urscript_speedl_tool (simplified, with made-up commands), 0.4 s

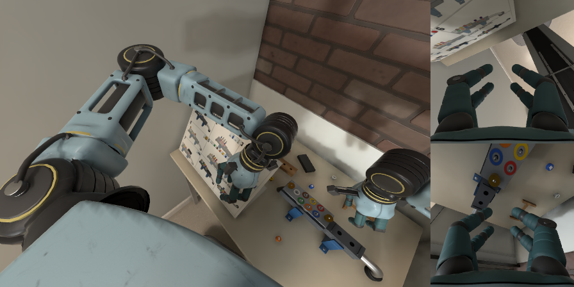R 409 464 105, 32 94 -10, 31 0 95, 30, tips 19 -23 131, 19 23 132, -19 23 131, -19 -23 131. L 33 415 160, -33 94 -8, 23 1 -97, 30, tips 18 23 131, 19 -23 131, -19 -23 131, -19 23 131. Base. Camera 1497, 0 80 60, 100 0 0

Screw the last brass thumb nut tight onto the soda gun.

right: speedl(in_tool([0.059, 0.059, -0.008, -0.55, 0.00, -1.55]), a=5)
right: rq_move(185)
right: set_thumb([0.000, 0.000, 0.000])
right: set_index([0.000, 0.000, 0.000])
right: set_middle([0.000, 0.000, 0.000])
right: set_ring([0.000, 0.000, 0.000])
left: speedl(in_tool([0.000, 0.000, 0.000, 0.00, 0.00, 0.00]), a=5)
left: rq_move(187)
left: set_thumb([0.000, 0.000, 0.000])
left: set_index([0.000, 0.000, 0.000])
left: set_middle([0.000, 0.000, 0.000])
left: set_ring([0.000, 0.000, 0.000])
set_base([0.000, 0.000, 0.000])
